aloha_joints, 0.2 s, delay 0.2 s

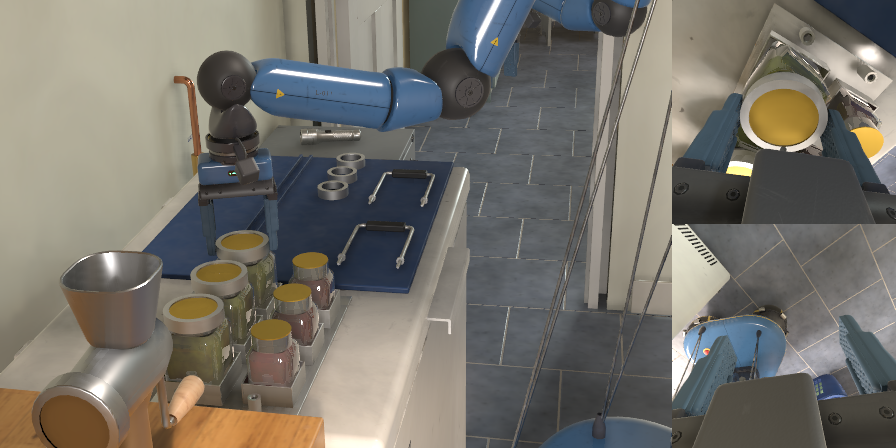R joints 18 15 88 0 -103 -18, 506 -351 86, 0 0 -100, 0 -100 0, 94. L joints 57 22 83 0 -105 -103, 343 622 113, 0 0 -100, -72 -69 0, 72. Torso joints 799. Base. Camera -558 1522 677, 58 -71 -40, -79 -62 -5
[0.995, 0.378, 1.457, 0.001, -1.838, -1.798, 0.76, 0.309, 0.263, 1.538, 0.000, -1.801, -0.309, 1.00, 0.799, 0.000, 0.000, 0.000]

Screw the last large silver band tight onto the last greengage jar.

[0.996, 0.373, 1.463, 0.000, -1.835, -2.123, 0.63, 0.309, 0.262, 1.539, 0.000, -1.801, -0.309, 1.00, 0.799, 0.000, 0.000, 0.000]
